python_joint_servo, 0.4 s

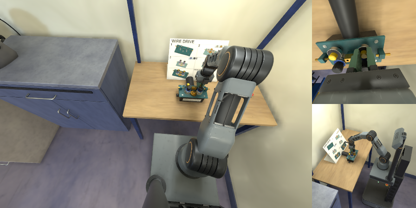R joints 11 35 97 0 48 -17, 536 -93 120, 0 0 -100, 9 -100 0, 17. Torso joints 554. Base. Head 5 60. Camera 6 172 716, 50 4 -86, 8 -100 0
arm.servo_j([0.195, 0.612, 1.685, 0.002, 0.841, -0.289])
arm.gripper.move(0.017)
torso.move(0.554)
base.move(0.000, 0.000, 0.000)
head.move(0.080, 1.041)

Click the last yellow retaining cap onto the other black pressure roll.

arm.servo_j([0.195, 0.628, 1.683, 0.003, 0.831, -0.289])
arm.gripper.move(0.010)
